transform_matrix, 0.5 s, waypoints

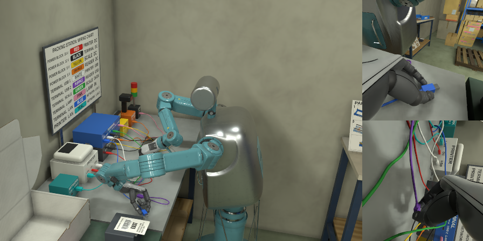R 486 -10 39, 48 -60 -64, 79 62 1, 5, tips 15 33 124, 15 60 126, 7 45 65. L 360 417 13, -47 53 -70, 75 66 0, 8, tips 17 -31 125, 16 -64 126, 7 -43 74. Base. Camera -2 1637 974, 16 -90 -40, -98 -19 4
right matrix: -0.394 0.786 0.477 0.486 0.508 0.618 -0.600 -0.010 -0.766 0.006 -0.643 0.039; gripper: 0.005; thumb: 0.015 0.033 0.124; index: 0.015 0.060 0.126; middle: 0.007 0.045 0.065
left matrix: -0.467 0.749 -0.470 0.360 0.527 0.663 0.532 0.417 0.710 0.000 -0.704 0.013; gripper: 0.008; thumb: 0.017 -0.031 0.125; index: 0.016 -0.064 0.126; middle: 0.007 -0.043 0.074
base: 0.000 0.000 0.000

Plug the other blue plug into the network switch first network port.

right gripper: 0.000; thumb: 0.016 0.040 0.123; index: 0.016 0.052 0.124
left matrix: -0.468 0.748 -0.470 0.360 0.527 0.664 0.531 0.418 0.709 0.001 -0.705 0.012; gripper: 0.000; thumb: 0.016 -0.043 0.122; index: 0.017 -0.053 0.123; middle: 0.007 -0.043 0.072
